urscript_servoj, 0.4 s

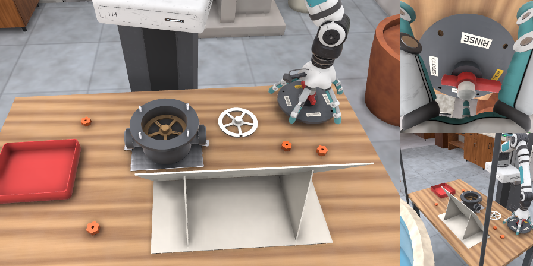R joints -75 50 92 0 37 -78, 204 557 37, 0 0 -100, -89 45 0, 158, tips 0 -113 130, 108 -35 131, 66 91 132, -67 91 132, -108 -35 132. Torso joints 726. Camera 969 345 724, -64 -11 -76, -17 99 1
servoj([-1.3171, 0.8797, 1.6109, -0.0009, 0.6488, -1.3579])
rq_move(0)
set_thumb([0.000, -0.113, 0.130])
set_index([0.108, -0.035, 0.131])
set_middle([0.066, 0.091, 0.132])
set_ring([-0.067, 0.091, 0.132])
set_little([-0.108, -0.035, 0.132])
set_torso([0.726])

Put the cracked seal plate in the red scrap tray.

servoj([-1.3057, 0.8042, 1.6529, -0.0006, 0.6845, -1.3322])
set_thumb([0.000, -0.112, 0.131])
set_index([0.108, -0.035, 0.132])
set_middle([0.067, 0.092, 0.131])
set_ring([-0.067, 0.092, 0.131])
